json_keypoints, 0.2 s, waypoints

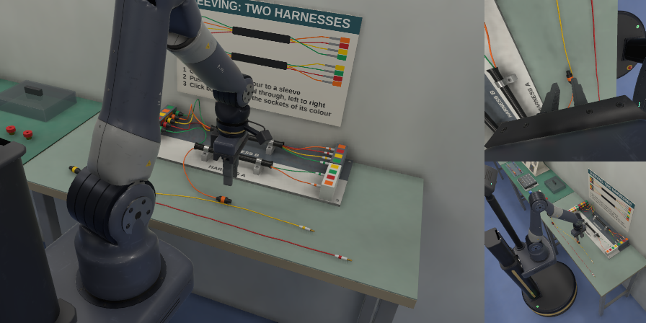R 395 -52 75, 0 -2 -100, -99 -15 0, 25. Base. Camera -380 -430 691, 76 34 -55, 44 -89 6
{"arm": {"points": [394.5, -50.1, 195.2, 417.3, -48.4, 75.2, 372.4, -55.4, 75.2]}, "base": [0.0, 0.0, 0.000]}

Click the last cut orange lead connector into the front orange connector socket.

{"arm": {"points": [384.5, -38.1, 188.4, 406.8, -34.7, 68.4, 361.9, -41.9, 68.5]}, "base": [0.1, -0.1, 0.000]}
